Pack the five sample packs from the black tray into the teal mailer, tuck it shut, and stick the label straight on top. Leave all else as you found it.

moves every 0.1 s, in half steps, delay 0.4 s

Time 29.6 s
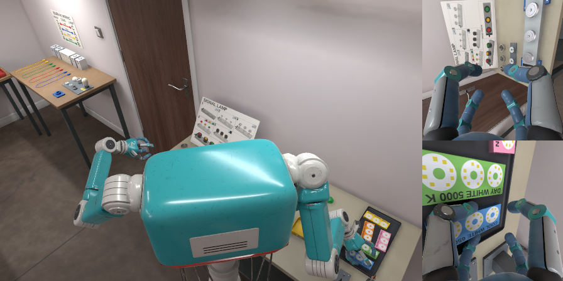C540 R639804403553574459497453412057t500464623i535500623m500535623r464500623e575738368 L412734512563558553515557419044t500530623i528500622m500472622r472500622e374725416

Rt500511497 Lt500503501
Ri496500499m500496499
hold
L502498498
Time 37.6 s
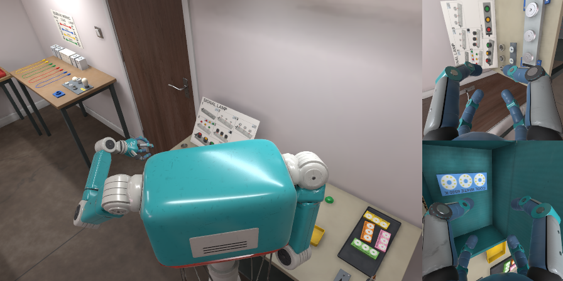C540 R538778460534586539594465495072t500457623i542500623m500542623r457500623e556744380 L412733512562558553515557419044t500529623i529500623m500471623r471500623e374725416

R602518420507522497500e557430427
R606518421507524495500e549430435
R609514424507526495500e543432444
R610508430505530495500e532440456
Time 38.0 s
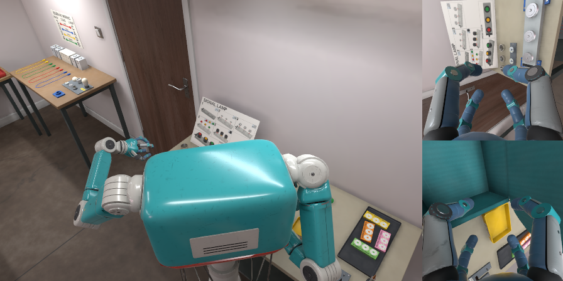C540 R560781442542582538591464478072t500457623i542500623m500542623r457500623e571733359 L412733512562558553515557419044t500529623i529500623m500471623r471500623e374726416

R613504435503534495500e522450468
R615492452500542492500e509474486
R615478471496552489500e503504505
R601466496492556488500e497542530
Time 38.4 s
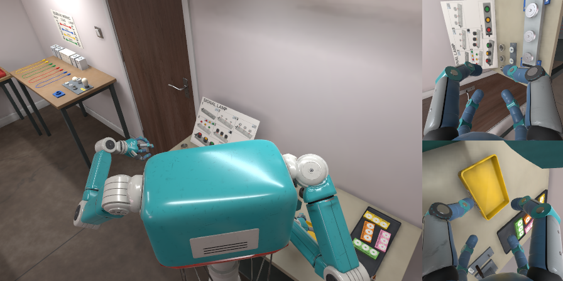C540 R584784425551579534584464460072t500457623i542500623m500542623r457500623e582718345 L412733511562558553515557419044t500529623i529500623m500471623r471500623e374726416

R584460519490558490500e498572557
R577470523490560492500e491586576
R577490513490560492500e477586585
R582516500492560492500e474574587
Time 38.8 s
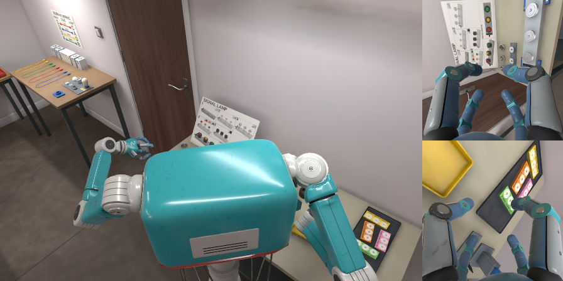C540 R609782416564576514563458435072t500457623i542500623m500542623r457500623e586712342 L412733511562558553515557420044t500529623i529500623m500471623r471500623e374725416

R585538486495558493500e479562585
R579548479497550493500e492544572
R561548477499538496500
R536532484501522496500
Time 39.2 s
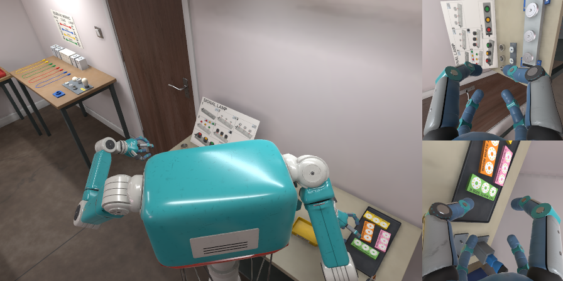C540 R626778419566572479527450418072t500457623i542500623m500542623r457500623e583729356 L412733512562558553515557419044t500529623i529500623m500471623r471500623e374726416

R514512493
hold
R500498500
Rt500501500r501500500
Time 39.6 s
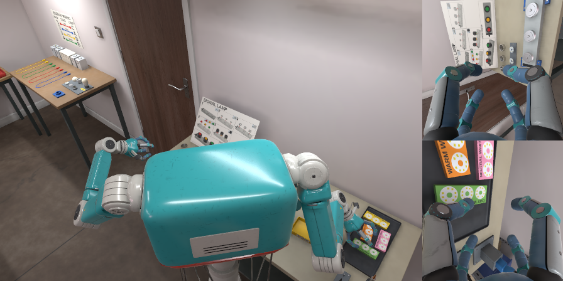C540 R641789414558569456497448415072t500457623i542500623m500542623r457500623e581738372 L412733512562558553515557419044t500529623i529500623m500471623r471500623e374725416

R513512499
R533534499500502500500
R537546500
R527542500
R515532499
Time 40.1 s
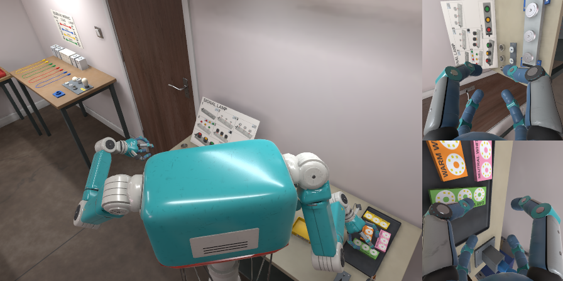C540 R642789414558568456495448414072t500457623i542500623m500542623r457500623e582739373 L412733512562558553515557419044t500529623i529500623m500471623r471500623e374725416

R504526499500500498500
R500520498
R500514500t500501500i499500500m500499500r501500500e505500503
R500508500t500505500i495500500m500495500r505500500
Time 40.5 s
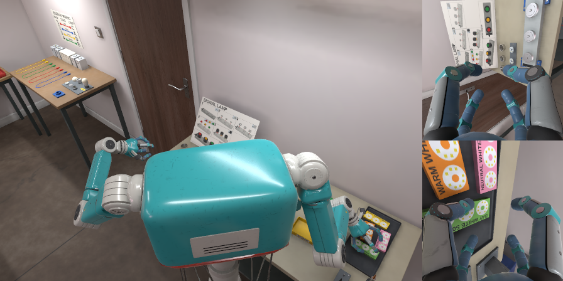C540 R648798414557568455495448415071t500458623i542500623m500542623r457500623e584740377 L412733512562558553515557419044t500529623i529500623m500471623r471500623e374725416

R498506500t500506500i494500500m500494500r506500500
R498506500t500512500i488500500m500488500r512500500
R496506501t500499500i488500500m500488500r499500500
Rt500501500i494500500m500494500r501500500
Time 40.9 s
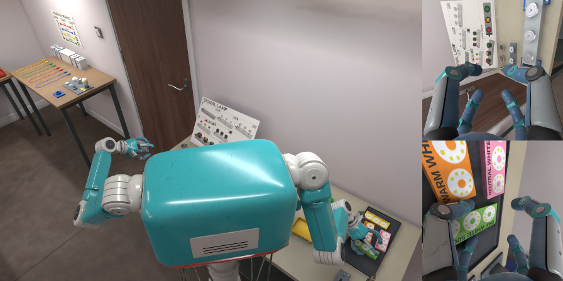C540 R649803414558568455494448415070t500459623i542500623m500542623r458500623e585741379 L412733512562558553515557419044t500529623i529500623m500471623r471500623e374725416

Rt500505498i497500498m500497498r508500498
Rt500510498i493500497m500493497r514500497
Rt500513497i489500496m500489496r518500496
hold
